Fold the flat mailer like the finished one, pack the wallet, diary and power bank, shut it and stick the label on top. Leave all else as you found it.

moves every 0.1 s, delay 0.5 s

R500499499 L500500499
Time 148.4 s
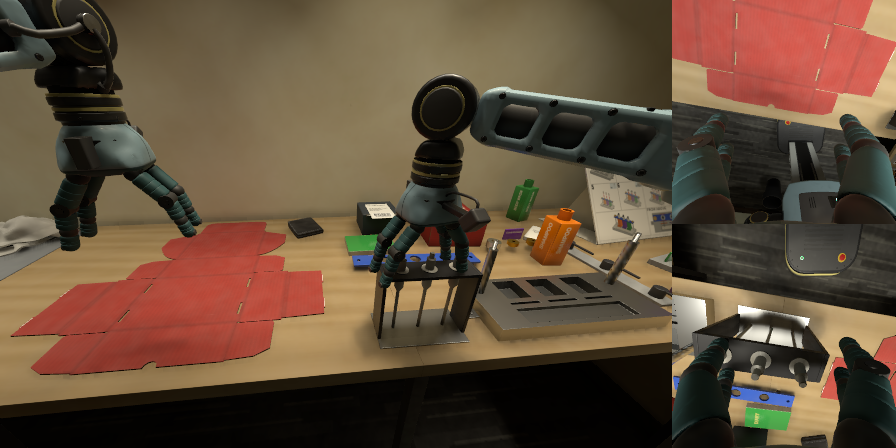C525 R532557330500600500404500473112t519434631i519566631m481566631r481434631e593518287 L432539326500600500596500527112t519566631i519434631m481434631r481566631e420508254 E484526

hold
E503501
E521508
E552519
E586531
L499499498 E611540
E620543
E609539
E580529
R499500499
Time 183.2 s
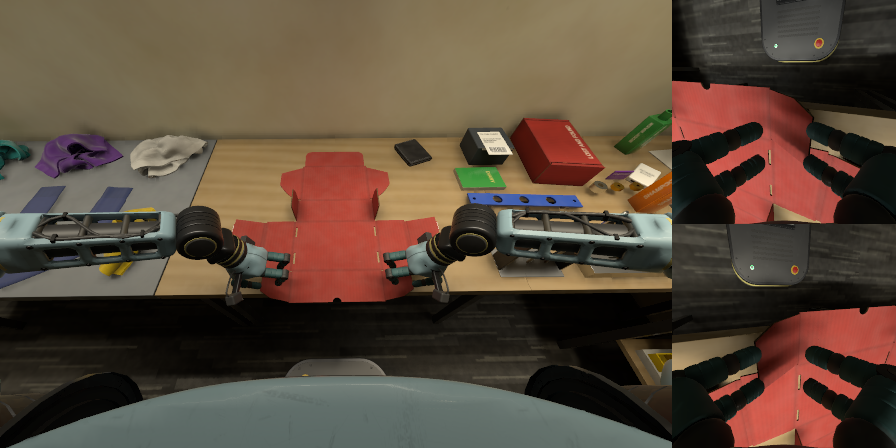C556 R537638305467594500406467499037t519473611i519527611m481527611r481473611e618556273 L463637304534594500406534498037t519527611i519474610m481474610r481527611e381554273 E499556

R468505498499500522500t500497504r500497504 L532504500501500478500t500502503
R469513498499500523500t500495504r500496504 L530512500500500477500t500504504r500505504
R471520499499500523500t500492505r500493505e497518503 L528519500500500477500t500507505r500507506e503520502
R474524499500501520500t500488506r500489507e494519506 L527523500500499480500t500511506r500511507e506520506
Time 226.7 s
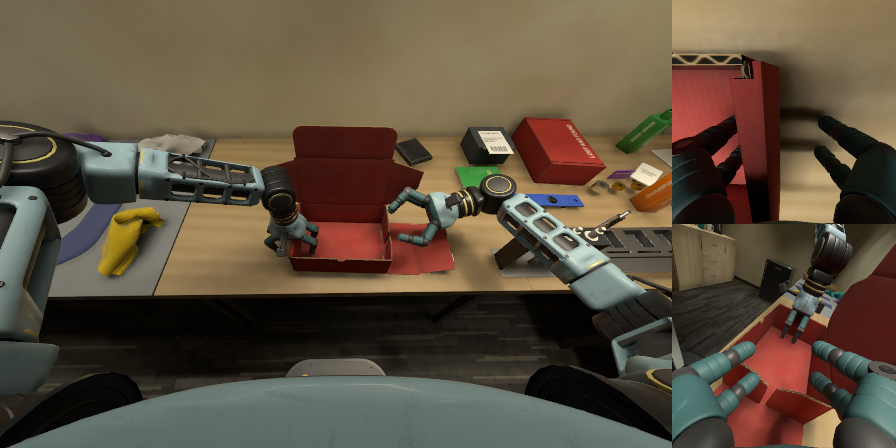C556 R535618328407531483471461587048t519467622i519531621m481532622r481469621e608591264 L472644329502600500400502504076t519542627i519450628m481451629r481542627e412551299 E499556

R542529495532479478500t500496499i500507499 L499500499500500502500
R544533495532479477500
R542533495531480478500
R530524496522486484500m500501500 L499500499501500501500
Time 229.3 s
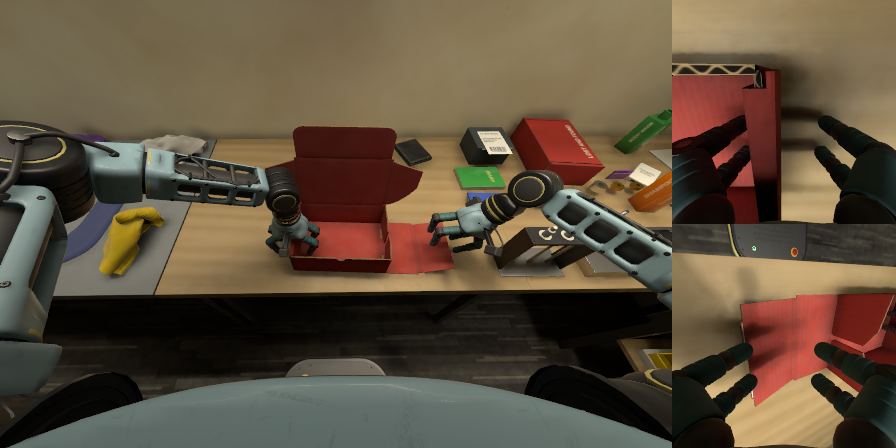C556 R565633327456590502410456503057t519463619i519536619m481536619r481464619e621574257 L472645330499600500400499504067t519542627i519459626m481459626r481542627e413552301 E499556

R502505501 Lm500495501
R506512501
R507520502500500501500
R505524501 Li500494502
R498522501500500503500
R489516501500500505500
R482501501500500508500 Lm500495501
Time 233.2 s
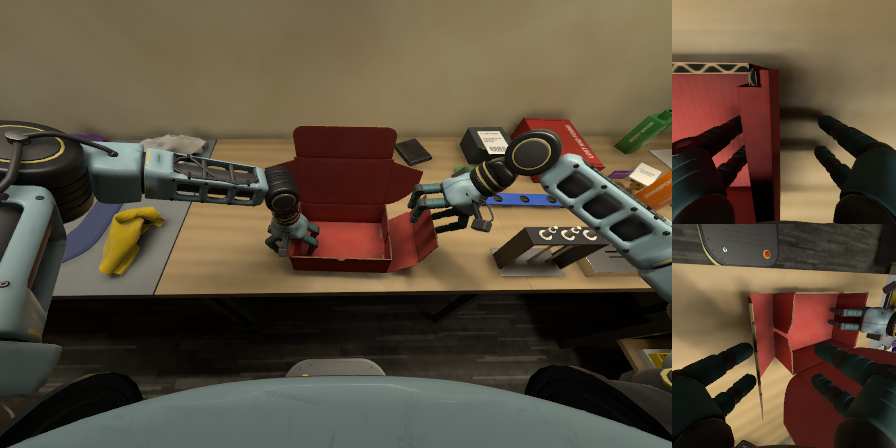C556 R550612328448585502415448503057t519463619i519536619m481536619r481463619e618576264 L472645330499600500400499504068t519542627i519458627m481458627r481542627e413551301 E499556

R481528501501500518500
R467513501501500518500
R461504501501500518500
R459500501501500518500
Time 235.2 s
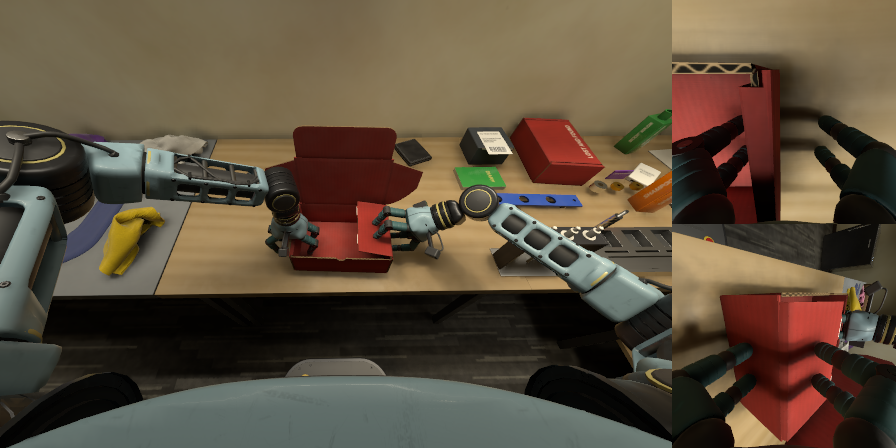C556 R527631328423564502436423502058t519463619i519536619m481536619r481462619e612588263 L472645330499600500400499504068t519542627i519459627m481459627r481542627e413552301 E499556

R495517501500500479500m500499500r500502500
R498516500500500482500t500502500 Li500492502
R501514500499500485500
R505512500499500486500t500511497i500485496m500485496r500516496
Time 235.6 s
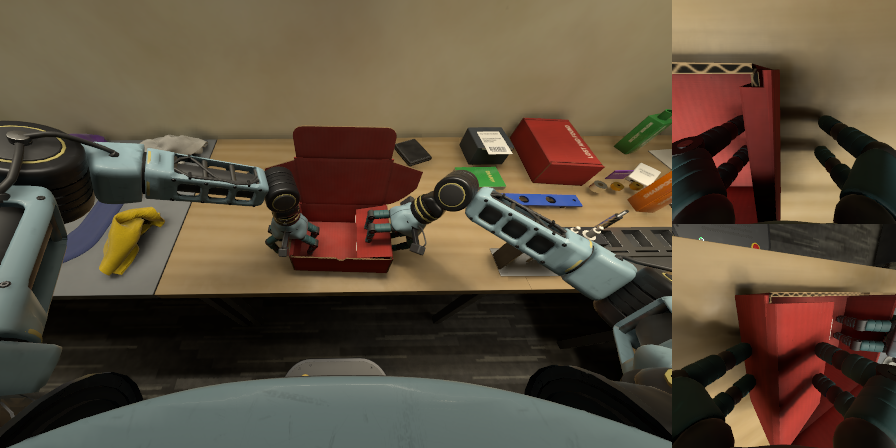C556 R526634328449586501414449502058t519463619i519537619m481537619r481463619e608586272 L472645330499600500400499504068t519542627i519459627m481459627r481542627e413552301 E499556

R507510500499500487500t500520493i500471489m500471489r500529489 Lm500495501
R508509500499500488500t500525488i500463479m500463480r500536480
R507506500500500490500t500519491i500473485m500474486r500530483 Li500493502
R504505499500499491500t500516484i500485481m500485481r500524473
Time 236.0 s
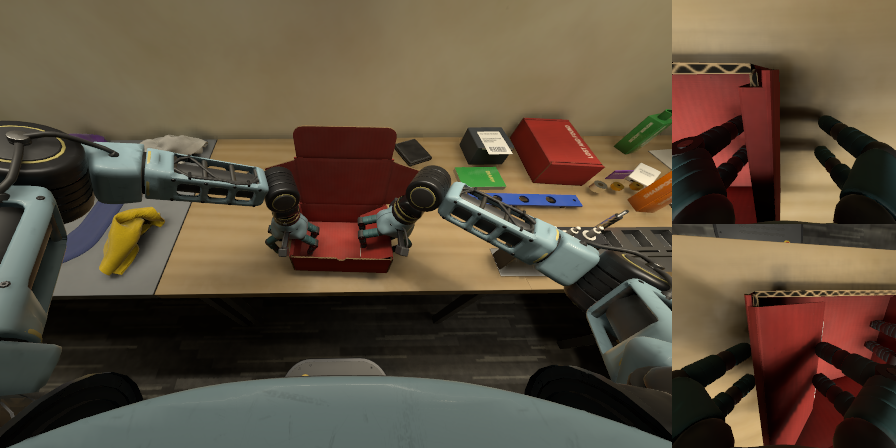C556 R525639329471596502404471503058t519463619i519537619m481537619r481463619e602587280 L472645330499600500400499504068t519542627i519458627m481458627r481542627e413552301 E499556

R503503499500499491500t500512485i500491485m500490485r500519478
R502503500499499492500t500507490i500494489m500493489r500514484
R502503500499499492500t500504495i500496494m500495494r500511490 Li500491502
R501503500t500504494i500495495
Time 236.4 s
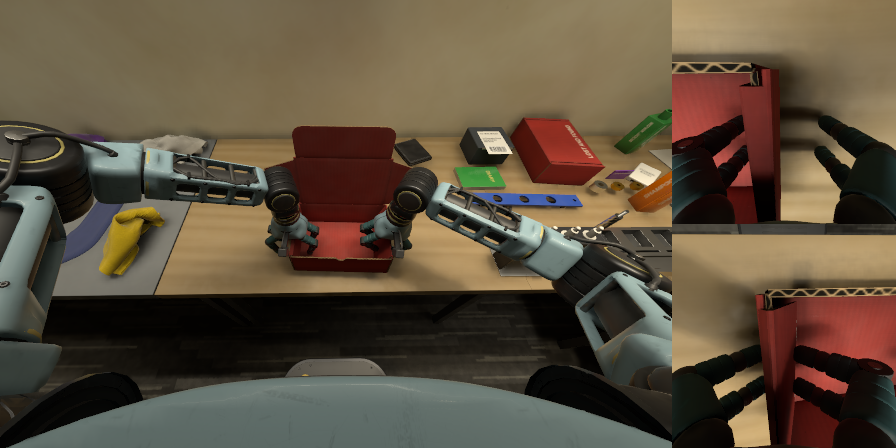C556 R528643328485599501401485504016t519480613i519512611m481512611r481480614e598588283 L472645330499600500400499504067t519542627i519459627m481459627r481542627e413551301 E499556

R501503499500500496500 Lm500494501
R500503500
Li500492501
R499500500500499500500i500495496
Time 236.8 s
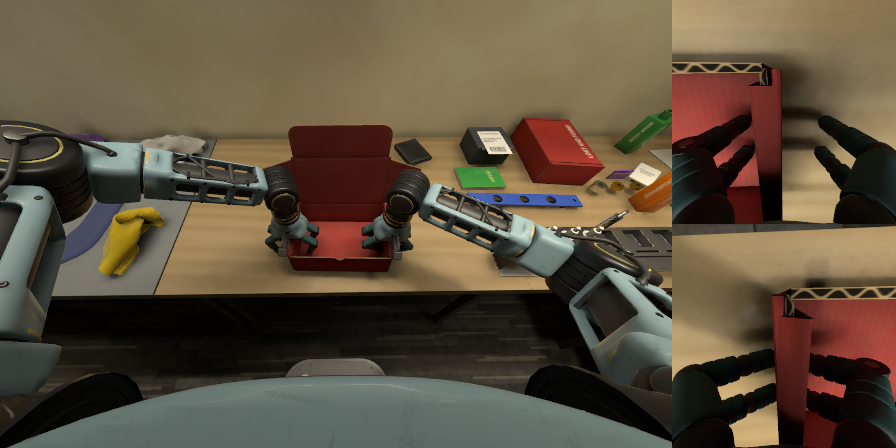C556 R531644328495600501400495503005t519487606i519509604m481509604r481488604e596588284 L472645330500600500400500504067t519542627i519459627m481459627r481542627e413551301 E499556

hold
hold
Lm500495500
Rt500505493
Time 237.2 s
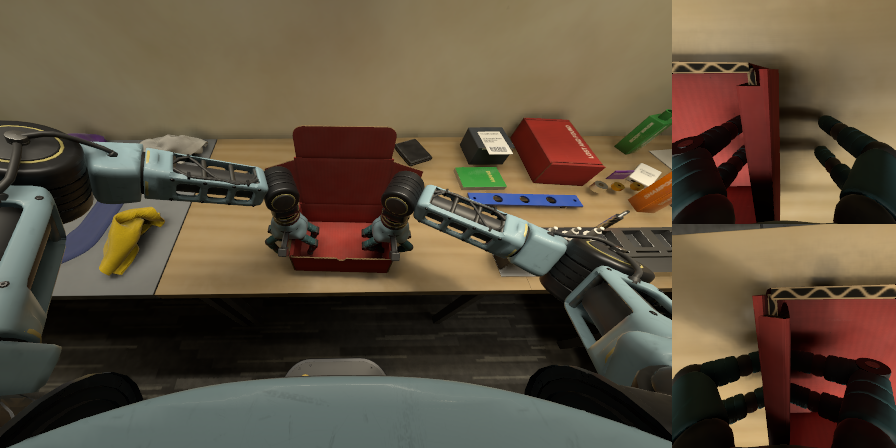C556 R531646328500600500400500504005t519487606i519509604m481509604r481488605e595588285 L472645330500600500400500504068t519542627i519458627m481458627r481542627e413551301 E499556

R499501499m500495496
R499503499
hold
Ri500496497
hold
Rm500496497 Li500493501
hold
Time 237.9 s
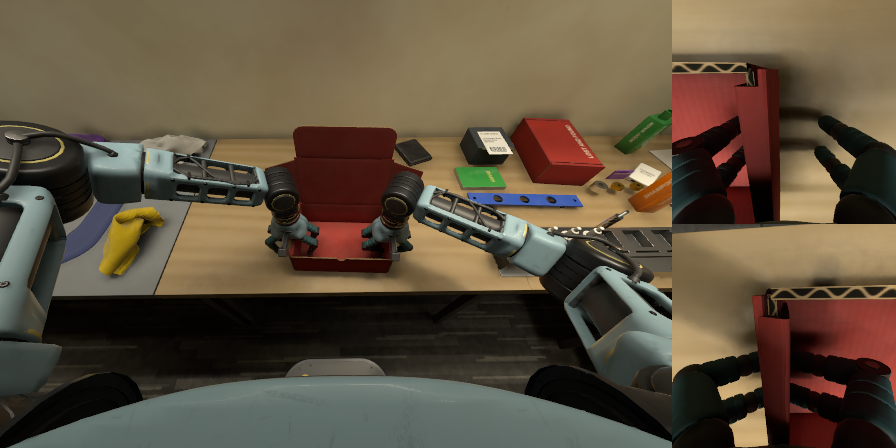C556 R531646328500600501400499503005t519487606i519509604m481509604r481488605e595588285 L472645330499600500400499504069t519542627i519458627m481458627r481542627e413551301 E499556

Ri500496498
Rt500505492 Li500493502m500496501
hold
Rt500503494i500500501m500499500r500507494
R499503500t500500496i500504503m500504503r500503497
R500506500t500499497i500507504m500507504r500501498
R500510499t500498497i500507504m500508504r500499499
R500514499t500506498i500494497m500494497r500507499
R500518499t500506498i500492496m500492496r500506500
R500519499t500506499i500493497m500493497
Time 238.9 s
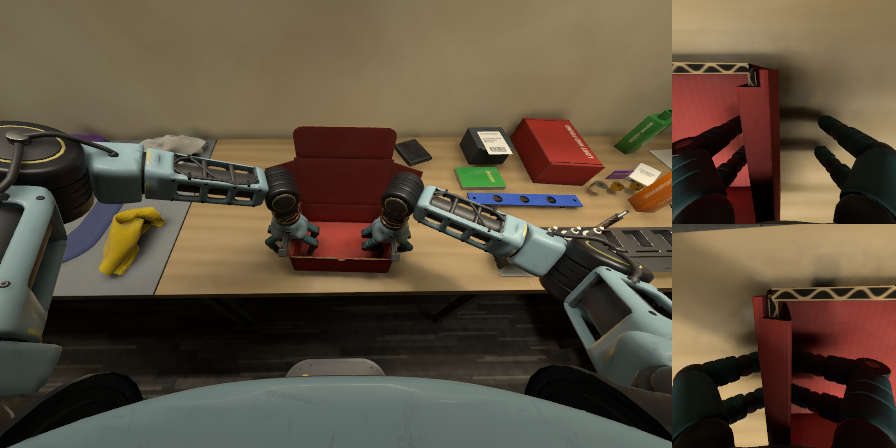C556 R531646328500600501400499503006t519487606i519509604m481509604r481488604e595588285 L472645330499600500400499504068t519542627i519458627m481458627r481542627e413552301 E499556

Rt500502500i500498499r500504501
Rm500498499 Li500494502
Lm500497501
Rm500499500r500504501
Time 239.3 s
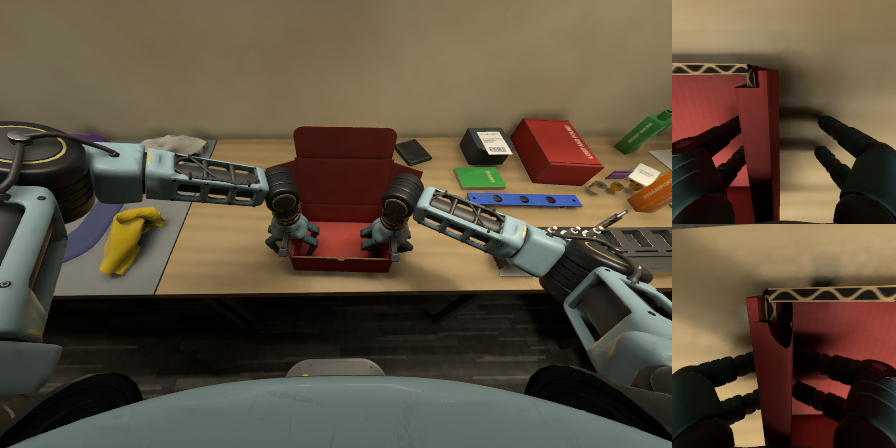C556 R532647329499600501400499503009t519486606i519512606m481512606r481488604e595589286 L472645330499600500400499504069t519542627i519458627m481458627r481542627e414552302 E499556

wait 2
R501518499499500497500t500501500i500499500r500502500
R503518499499500495500t500501500i500499500m500500499r500500499
R504518499498500493500t500499500i500501500m500501500r500499500
R505518499498500492500
R507518499499500491500
R507518499499500490500 Lm500498500
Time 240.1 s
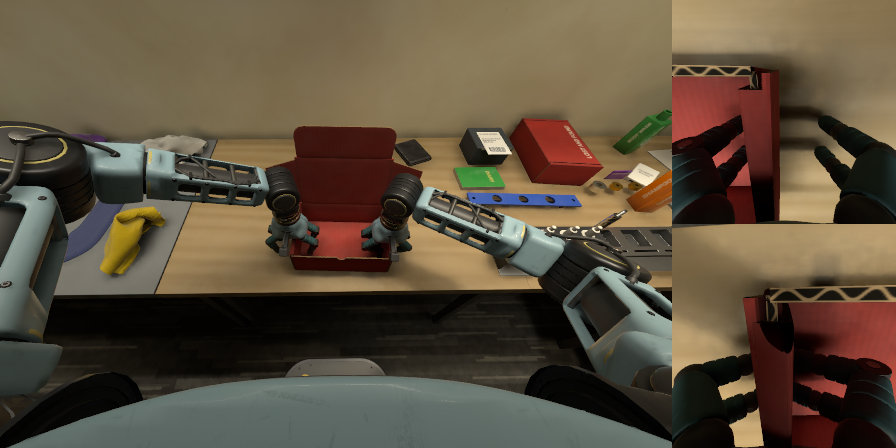C556 R531647330499600501400499503006t519487606i519510606m481510606r481488605e594589286 L472645331499600501400499503068t519542627i519458627m481458627r481542627e414552302 E499556

Rr500501500
Ri500498500m500498500
Li500495502
Rm500499500 Li500496502m500500501
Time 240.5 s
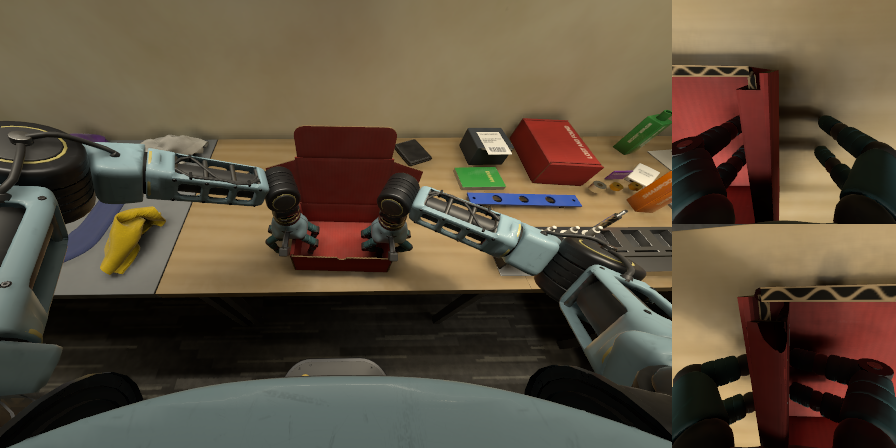C556 R532647329504600501400504503009t519487607i519511606m481511606r481487605e593589287 L472645331499600501400499503069t519542627i519458627m481457627r481542627e414552302 E499556

Ri500499500r500501500
Li500497502
Rr500502499 Lm500501500
Rt500501500
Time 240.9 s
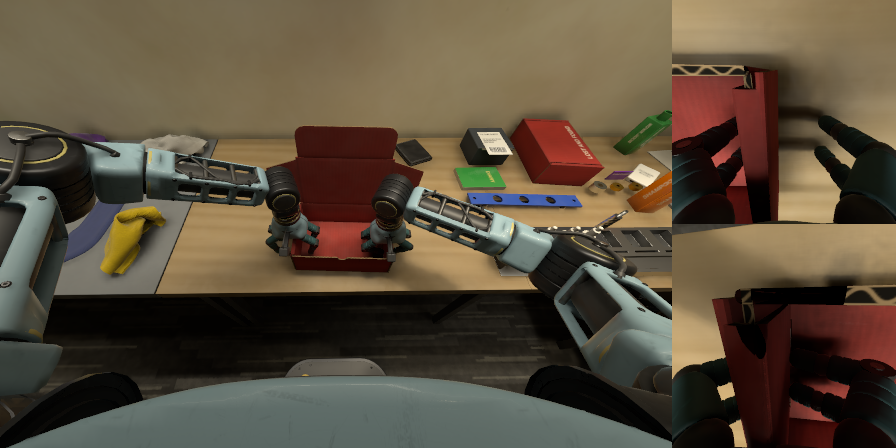C556 R533648329511599501401511503009t519486607i519512606m481512606r481487605e592589288 L473645331499600500400499503070t519542627i519457627m481456627r481542627e414552302 E499556

Li500498502m500502500
Rr500503499
Li500498502
Li500498502m500502501
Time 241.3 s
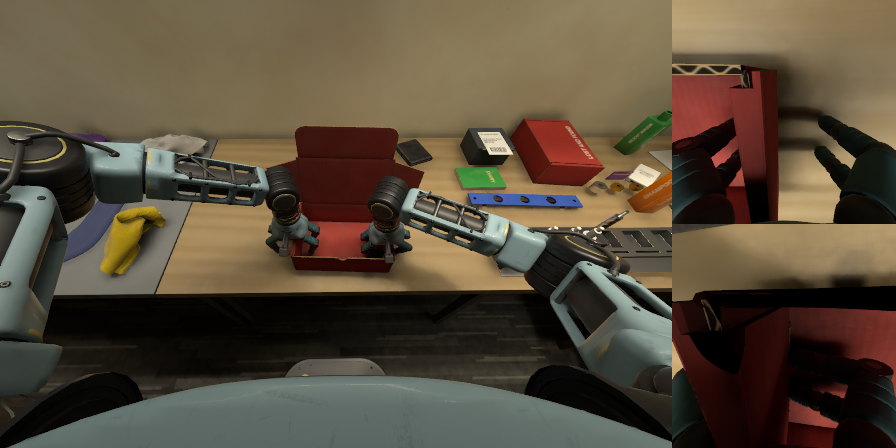C556 R533649329515599501401515503008t519486607i519511606m481511606r481487605e591589289 L473645330500600500400500503070t519542627i519457627m481456627r481542627e415552301 E499556

R505508499499500505500t500489502i500514502m500514502r500491502 Lm500503501
R503504499499500509500t500473513i500533515m500532515r500473516 Li500499502
R501500499499500512500t500467523i500534524m500531524r500465526
R499497500500500514500t500478520i500526522m500524522r500477521
R497489499499500513500t500492511i500526518m500524518r500488511
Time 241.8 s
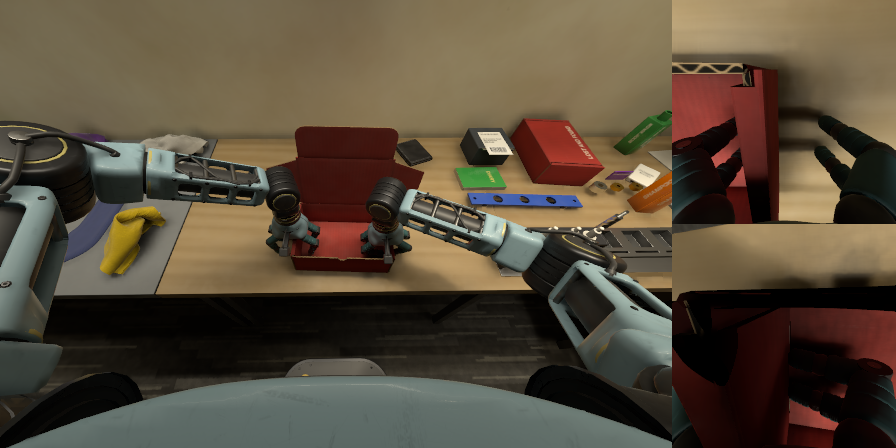C556 R533649329516599501401516503008t519487607i519511606m481511606r481488605e590589289 L473645330500600500400500504069t519542627i519457627m481457627r481542627e415552301 E499556

R495473500i500530511m500529511
R500457501498503505500i500529506m500528506r500499502
R509446502497509507500i500509501m500510501 Li500494502m500498500
R521451503495517513500i500496499m500497499e527481489 Li500494502m500499501
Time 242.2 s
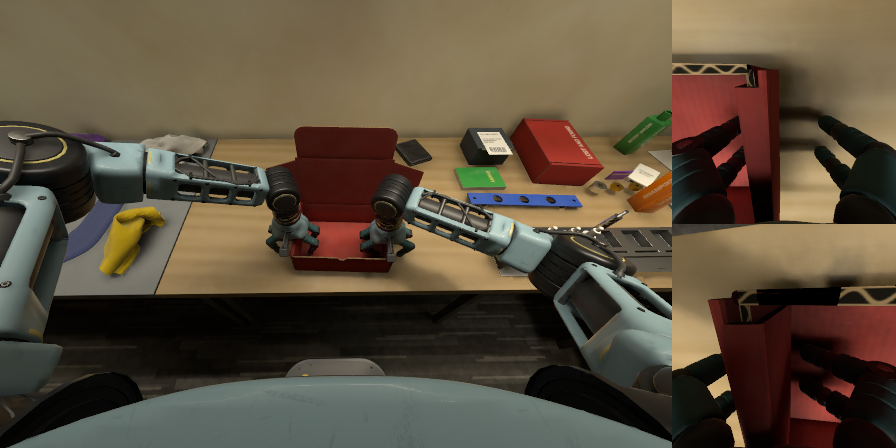C556 R533647329508600501400508503048t519459625i519523618m481524618r481462624e591589288 L473645330499600500400499504068t519542627i519459627m481459627r481542627e414552302 E499556

R531462505492526520500i500492499m500492498 Lm500500501
R538470507490533525500i500494499 Lm500500501
R542474507488536528500i500497499
R543476508488537529500
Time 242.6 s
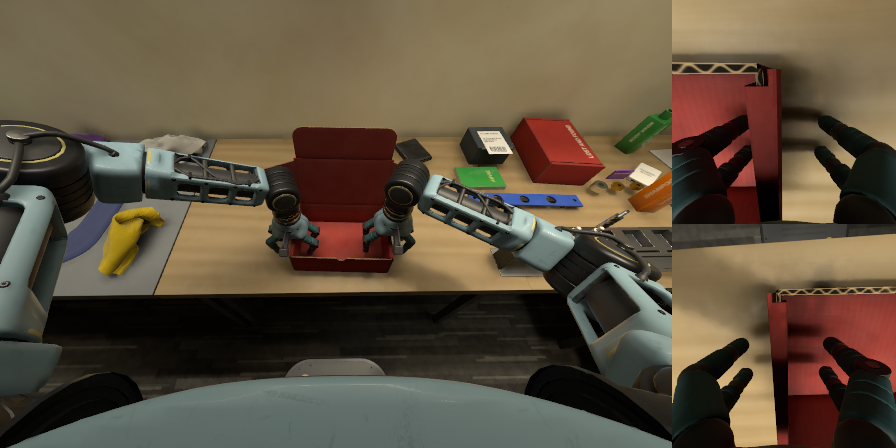C556 R532636328498600500400498505080t519456631i519552632m481551633r481456631e596586286 L473645330499600500400499504067t519542627i519459627m481459627r481542627e414551301 E499556

R543476508489537529500
R536482509487536527500
R524491510483533524500 Lm500499501
R512500512479531522500
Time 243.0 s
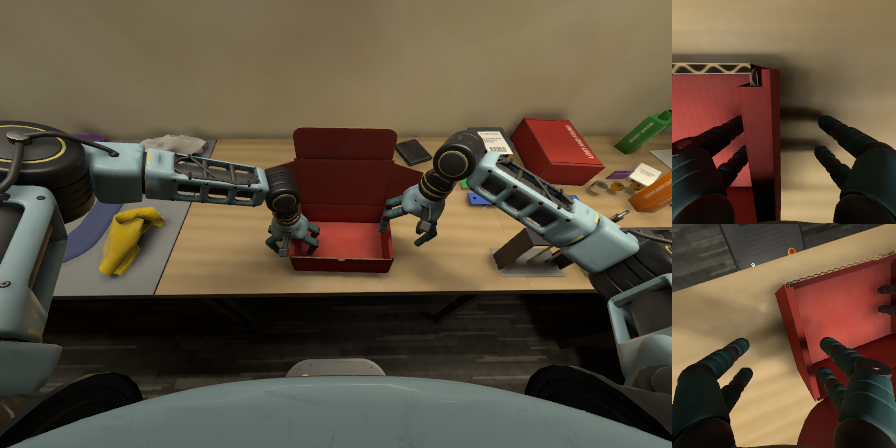C556 R541623330474597496409477535073t519456631i519545631m481545631r481456631e606581280 L472645330499600500400499504068t519542627i519459627m481459627r481542627e413552301 E499556

R505504514477529521500
R502505515477528520500 Li500494502
R502503516477528520500
R499502516477528520500 Lm500498501
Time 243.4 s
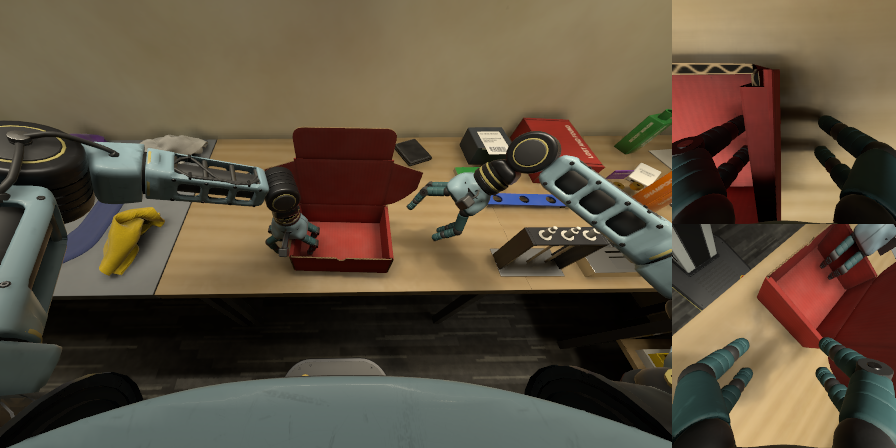C556 R554615333443582501444460572072t519456631i519544631m481544631r481456631e618575265 L472645330499600500400499504067t519542627i519459627m481459627r481542627e413552301 E499556

R496501515477528520500e500505495
R484503512482523516500
R468507507489515510500 Li500493502
R462508497
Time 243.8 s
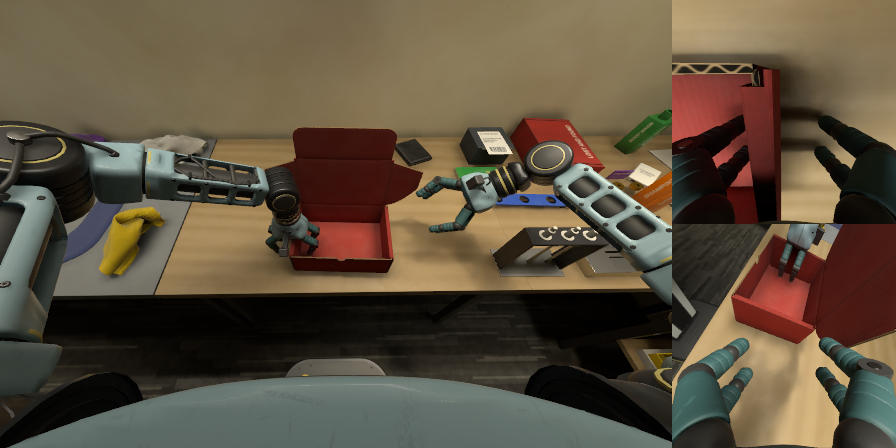C556 R556616337425566504481474595072t519456631i519544631m481544631r481456631e618576262 L472645330499600500400499504067t519542627i519459627m481459627r481542627e413552301 E499556

R471506486499505501500
R484503476500506500500 Lm500497501
R491501471500507500500
R491500471500508500500
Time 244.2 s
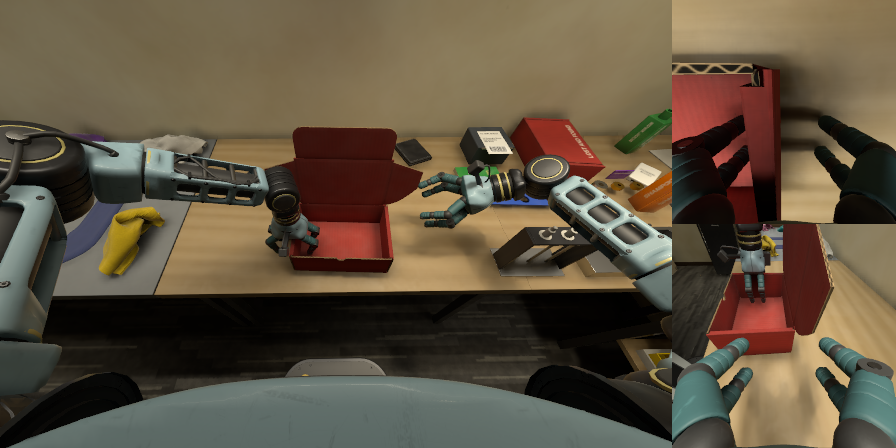C556 R553616342415551513514498599072t519456631i519544631m481544631r481456631e618579261 L472645330499600500400499504067t519542627i519459627m481459627r481542627e413551301 E499556

R487500472500509500500
R482500474500510500500i500495501
R476500476500510500500i500493501
R472500481500510500500i500491501 Li500492502
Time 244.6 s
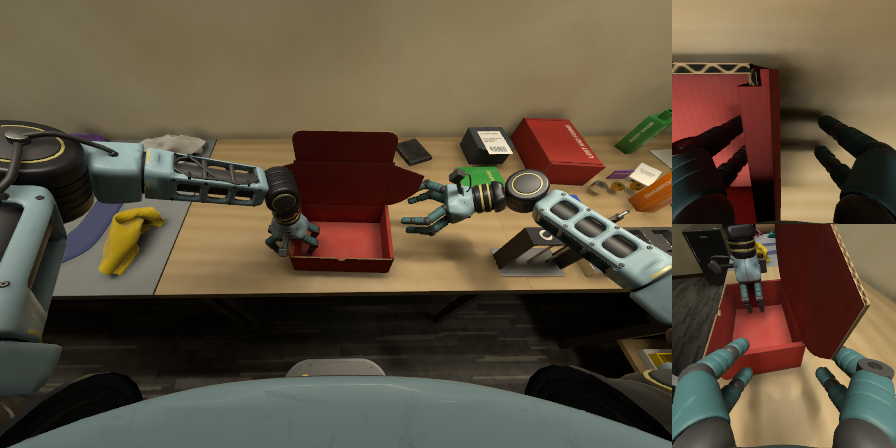C556 R544618338415550519522500598073t519456631i519545631m481544631r481456631e618579259 L472645330499600500400499504068t519542627i519459627m481459627r481542627e413551301 E499556

R469500486500510500500i500490501
R467499493501509500500i500490501
R466498499501508500500i500489500
R467498506501508501500
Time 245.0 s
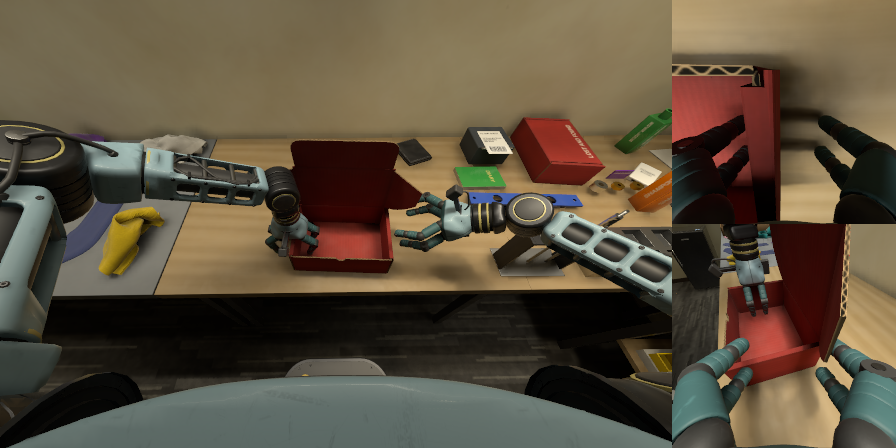C556 R540618329418550529533500594078t519456631i519550630m481544631r481456631e623572251 L472645330499600500400499504068t519542627i519459627m481459627r481542627e413551301 E499556

R468498511500508500500i500490500
R471499517500507500500i500493500
R475499521
R480500524i500499500
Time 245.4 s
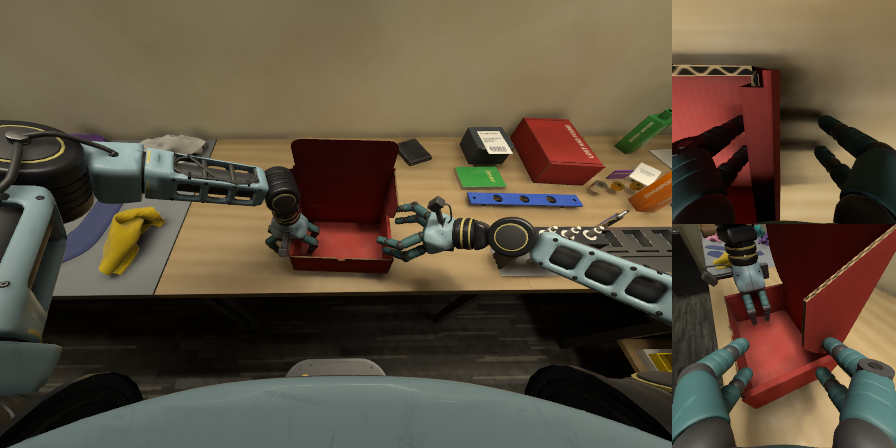C556 R530618325422550538544500590075t519456631i519547631m481544631r481456631e624569251 L472645330499600500400499504068t519542627i519459627m481458627r481542627e413551301 E499556

R485501526i500501500 Lm500498501
R489501523i500503500
Ri500504500
Ri500505501
